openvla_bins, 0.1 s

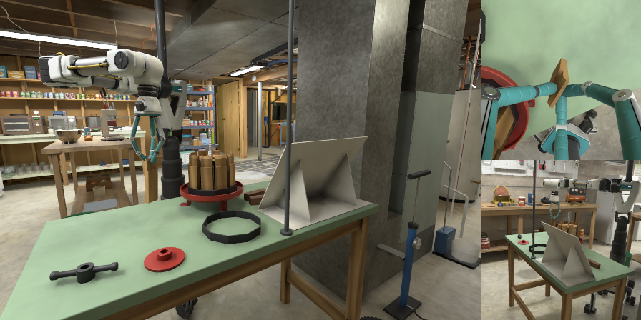R -301 0 782, -3 99 17, -91 -10 41, 3, tips 0 -12 198, 5 3 197, -4 3 197. Base. Camera 342, -1 -98 -18

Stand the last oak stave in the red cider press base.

133 120 147 129 110 127 21 128 128 128 128 128 128 128 128 128 128 128 128
